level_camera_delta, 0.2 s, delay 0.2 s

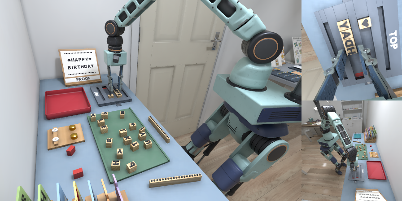R -147 383 808, 0 100 -1, -88 0 -47, 30. Base. Camera 427, 4 48 87, 100 -9 0

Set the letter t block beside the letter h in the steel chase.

R509471473500499500500 B500500500
